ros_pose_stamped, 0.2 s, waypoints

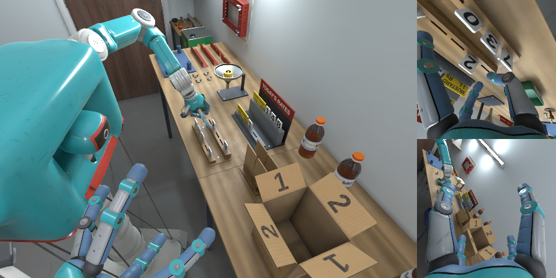R 349 -258 521, 37 93 -7, 93 -36 2, 126, tips 0 -73 123, 72 0 123, 0 72 123, -72 0 123. L 365 410 100, 35 13 -93, -86 -34 -37, 14, tips 0 10 123, 96 0 108, 0 -18 123, -96 0 108. Base. Camera 425 -378 779, -3 69 -73, 100 3 -1
right_pose: {position: {x: 0.3485, y: -0.2583, z: 0.5208}, orientation: {x: -0.600, y: -0.418, z: -0.567, w: 0.378}}
right_gripper: {position: 0.1261}
right_thumb: {thumb_x: 0.0000, thumb_y: -0.0725, thumb_z: 0.1232}
right_index: {index_x: 0.0724, index_y: 0.0000, index_z: 0.1233}
right_middle: {middle_x: 0.0000, middle_y: 0.0724, middle_z: 0.1233}
right_ring: {ring_x: -0.0724, ring_y: 0.0000, ring_z: 0.1233}
left_pose: {position: {x: 0.3651, y: 0.4100, z: 0.1004}, orientation: {x: -0.812, y: 0.551, z: -0.109, w: 0.155}}
left_gripper: {position: 0.0144}
left_thumb: {thumb_x: 0.0000, thumb_y: 0.0098, thumb_z: 0.1230}
left_index: {index_x: 0.0956, index_y: 0.0000, index_z: 0.1082}
left_middle: {middle_x: 0.0000, middle_y: -0.0180, middle_z: 0.1234}
left_ring: {ring_x: -0.0956, ring_y: 0.0000, ring_z: 0.1082}
base: {forward: 0.0000, left: 0.0000, turn_left: 0.000}

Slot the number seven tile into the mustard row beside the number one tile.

right_pose: {position: {x: 0.3493, y: -0.2583, z: 0.5205}, orientation: {x: -0.600, y: -0.418, z: -0.568, w: 0.377}}
left_pose: {position: {x: 0.3282, y: 0.4095, z: 0.0875}, orientation: {x: -0.813, y: 0.551, z: -0.107, w: 0.155}}
left_gripper: {position: 0.0157}
left_index: {index_x: 0.0983, index_y: 0.0000, index_z: 0.1055}
left_middle: {middle_x: 0.0000, middle_y: -0.0183, middle_z: 0.1237}
left_ring: {ring_x: -0.0983, ring_y: 0.0000, ring_z: 0.1055}
base: {forward: -0.0001, left: 0.0001, turn_left: -0.001}
